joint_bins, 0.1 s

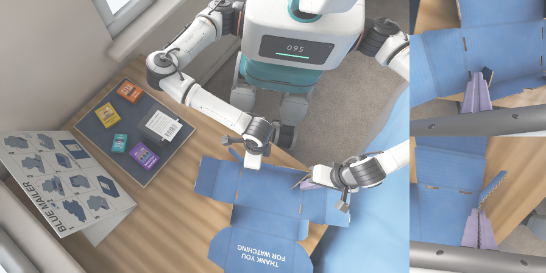R joints 104 24 -103 98 -76 77 -18, 444 -51 56, 0 8 -100, -100 1 0, 3. L joints 100 41 -100 95 -73 73 -128, 489 130 51, 0 -28 -96, 0 -96 28, 0. Torso joints 240. Base. Camera 712 -121 932, -35 -12 -93, -21 98 -5

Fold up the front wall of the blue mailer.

128 128 128 128 128 128 128 1 128 129 127 133 130 122 131 0 128 128 128 128
